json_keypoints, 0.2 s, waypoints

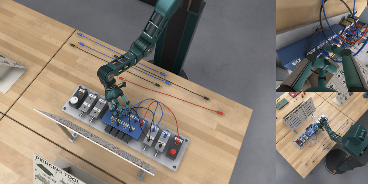R 598 -14 69, 41 66 -63, 37 51 78, 29, tips 0 29 107, 17 10 153, -17 10 152. Base. Camera 975 245 1233, -40 -19 -90, -46 89 2
{"arm": {"points": [549.3, -94.0, 144.5, 588.7, -27.1, 49.8, 607.1, -1.9, 88.2], "thumb": [0.0, 29.3, 106.7], "index": [17.2, 9.9, 152.7], "middle": [-17.3, 10.0, 152.0]}, "base": [0.0, 0.0, 0.000]}

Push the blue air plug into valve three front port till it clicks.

{"arm": {"points": [550.1, -87.6, 156.4, 588.9, -26.4, 57.5, 608.5, 0.5, 94.5], "index": [17.2, 9.5, 152.7], "middle": [-17.4, 10.6, 152.1]}}
